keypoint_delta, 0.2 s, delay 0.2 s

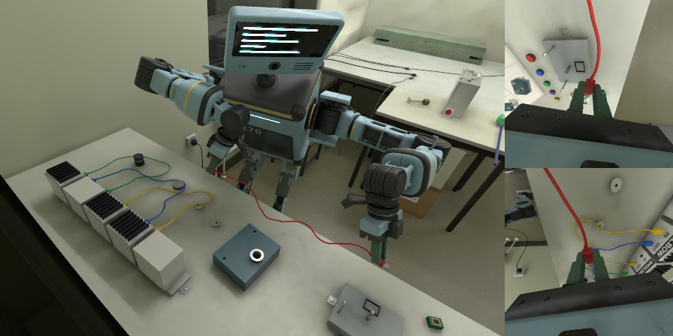R -96 573 703, -36 93 2, -29 -9 -95, 16. L 360 575 388, 15 93 -34, 79 9 60, 16. Base. Camera 729, 4 62 78, 100 -7 0

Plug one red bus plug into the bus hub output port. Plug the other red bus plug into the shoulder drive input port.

R465473510490498468507501496 L422472539471499481492502507 B500500500
